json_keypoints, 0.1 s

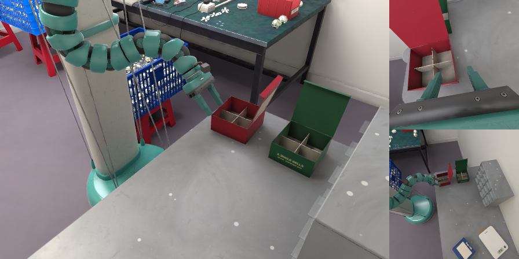R 502 4 106, 67 2 -75, 2 -100 0, 60. Camera 951 -723 728, -45 62 -65, 81 59 0
{"arm": {"points": [422.6, 2.3, 196.0, 501.6, 44.0, 106.5, 503.4, -35.7, 106.5]}}

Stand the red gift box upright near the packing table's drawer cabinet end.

{"arm": {"points": [396.9, 1.6, 229.5, 476.2, 42.8, 140.0, 477.8, -36.9, 140.3]}}
